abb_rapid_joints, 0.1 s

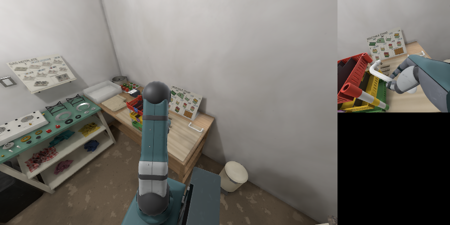R joints 72 34 131 -39 78, 263 -507 275, 74 -37 -57, -56 -80 -22, 3, tips 15 33 124, 16 58 125, 7 44 65. Torso joints 817. Base. Head -69 41. Camera -30 94 957, 27 -71 -66, -94 -35 0
MoveAbsJ [72.0,34.4,130.6,-39.1,78.4], vmax, fine, tool0;
g_MoveTo 3.1;
Set_thumb [15.3,32.9,124.0];
Set_index [15.8,57.7,125.4];
Set_middle [6.8,44.4,64.7];
Set_torso [817.2];
Set_base [0.0,0.0,0.0];
Set_head [-69.3,40.9];

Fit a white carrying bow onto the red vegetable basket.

MoveAbsJ [69.8,28.5,127.5,-28.4,89.6], vmax, fine, tool0;
g_MoveTo 0.3;
Set_thumb [16.1,39.5,122.3];
Set_index [16.8,51.2,123.4];
Set_middle [6.8,44.3,64.5];
Set_base [-0.1,0.0,0.0];
